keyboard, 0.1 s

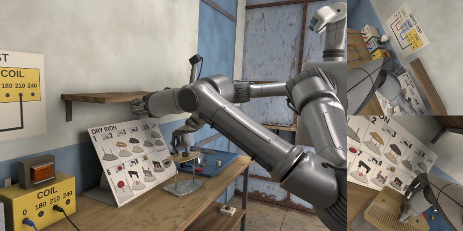R 37 308 1067, -2 100 2, -68 -2 74, 13, tips 16 30 122, 18 71 124, 7 49 67, -11 47 60. L -58 58 774, -22 8 97, 92 -31 23, 104, tips 9 10 133, 25 -112 135, 6 -113 135, -11 -113 131. Base. Camera 448, 0 13 99, 100 -3 0

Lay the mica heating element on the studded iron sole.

R> d1 f2 s1 x13
